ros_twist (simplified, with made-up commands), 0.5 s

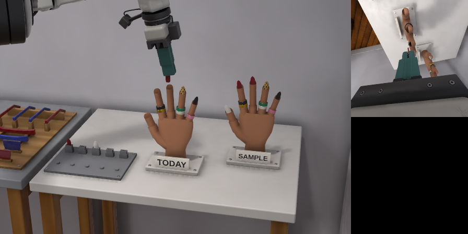R 891 -92 261, 9 -19 -98, 99 8 7, 2. Base. Camera -386 -508 711, 88 27 -39, 30 -95 0

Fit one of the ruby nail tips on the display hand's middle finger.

twist: {linear: {x: 0.006, y: -0.002, z: -0.008}, angular: {x: -0.01, y: -0.02, z: 0.00}}
gripper: {position: 0.000}
cmd_vel: {linear: {x: 0.000, y: 0.000}, angular: {z: 0.000}}
